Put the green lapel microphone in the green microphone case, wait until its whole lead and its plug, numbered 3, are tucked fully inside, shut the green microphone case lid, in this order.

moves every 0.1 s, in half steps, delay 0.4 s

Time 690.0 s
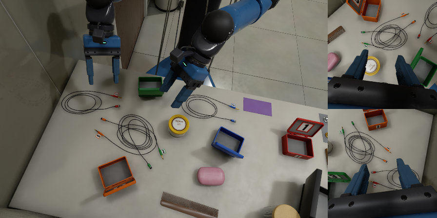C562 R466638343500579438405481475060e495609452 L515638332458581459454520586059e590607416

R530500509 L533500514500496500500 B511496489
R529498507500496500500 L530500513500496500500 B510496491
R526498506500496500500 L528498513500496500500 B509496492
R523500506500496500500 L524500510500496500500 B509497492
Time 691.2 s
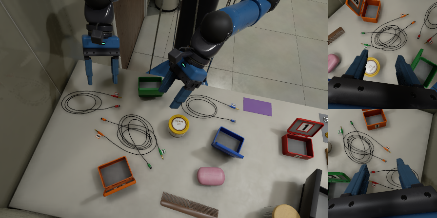C562 R465638343500579439405481476060e488609454 L514638332458581459455520587059e590609415

hold
R505504496504494502500 L503500500495512494500
R510508493505488504496 L507502502489524488497
R516514488509482506500 L511504502481538481500
R521518485511476509493 L516506501477552475500
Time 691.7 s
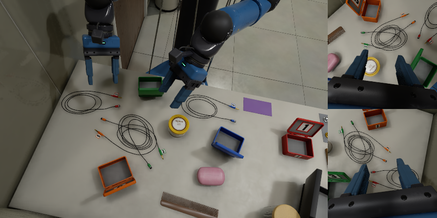C562 R466638343500579439405481475060e488609454 L514638332458581459454520587059e590609415

R523520484514472509500 L516508501473558470500
R523522481516472508496 L517508503472562468500
R523522481515472511500 L517508503472564468500
R523522484515470511497 L518508501470564470500
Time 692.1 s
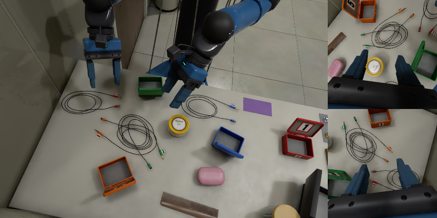C562 R468640342503582442408479466060e487609451 L515639333458581460472531591059e590609416

R523522484517470510500 L518506501470562470500
R524522482517470510497 L517506503471562467491
R524522482514470509500 L517508503472564468500
R523522484514470509497 L517508500472566471500
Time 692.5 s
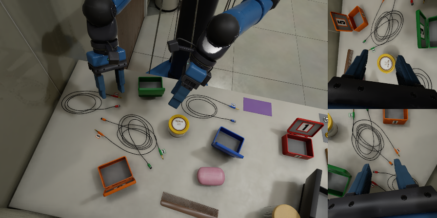C562 R473645338508588453419478445050e485609442 L519640333458583462524550583059e591609417

R521520482515470511500 L518506501472566471500
R521520482515470511497 L517506503472566471495
R521520482515470511500 L517506503472566471500
R523520484517470510496 L517508503473564470500
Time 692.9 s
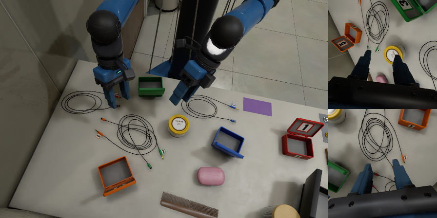C562 R478650334510594467437480425044e484607432 L523642333460584463570554547047e592609419

R521520482516470508500 L518508501473564470500
R520520483514470509500 L518506501472566471495
R518520484514472509500 L517506503473566473500
R517518485513476508496 L517506503473566473500
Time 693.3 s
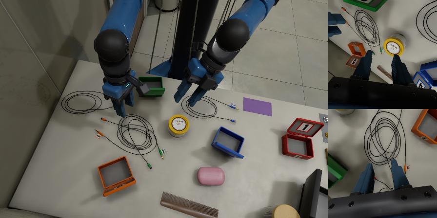C562 R483655330508598481457486411038e484604421 L527644334460585465591541494042e593608420

R513512488510480507500 L517508503473568473500
R511508492506486505500 L517508503473568473496
R505502496502494503500 L517506503474568474500
R500500500 L517506503474566474500
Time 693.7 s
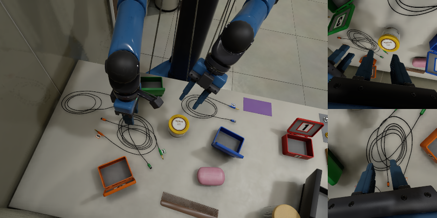C562 R487660326504600494480495402034e486600409 L531645334461586467581514443037e593608422

L517506503474564474500
L514506502478558476496
L511504502481546481500
L509502499488532487500
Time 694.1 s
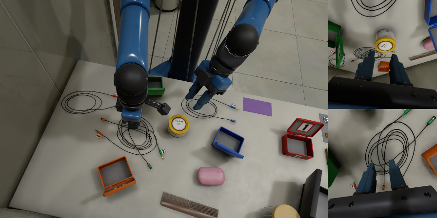C562 R490662324500600500490500400030e487597403 L534647334462587469542486410033e593608423

L504502499494516495500
hold
L501500502499500498500
hold
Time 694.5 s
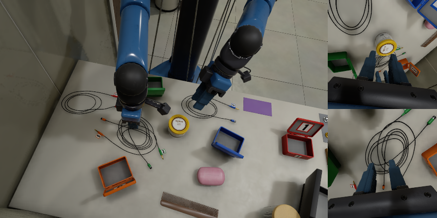C562 R490662324500600500490500400030e487597404 L537648335463588470497466406029e593608424

hold
R500516500500502500500
R502536499500504500503
R503546500500506500500
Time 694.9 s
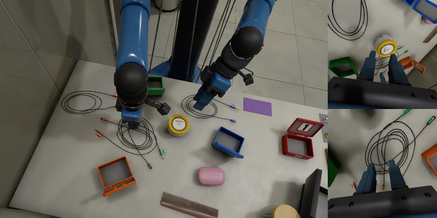C562 R490662324500600500490500400030e487597404 L538649335464588470489464407029e593608424

R503546500500506500500
R501542502
R501534502500502500500
R500526500
